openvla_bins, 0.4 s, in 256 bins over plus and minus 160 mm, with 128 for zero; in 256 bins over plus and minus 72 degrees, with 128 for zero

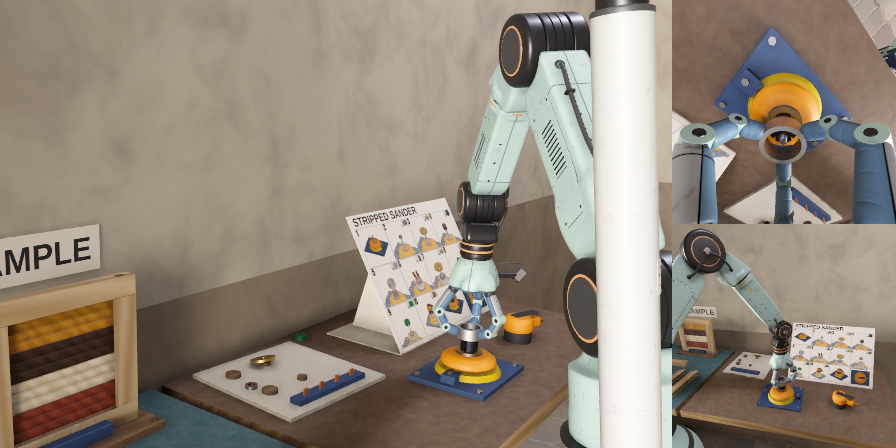R 250 206 1313, -4 98 20, -38 17 -91, 42, tips 0 -30 133, 25 14 132, -25 14 133. Base. Camera 1365, 3 -98 -18

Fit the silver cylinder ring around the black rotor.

128 135 129 128 128 128 48 128 128 128 128 128 128 128 128 128 128 128 128
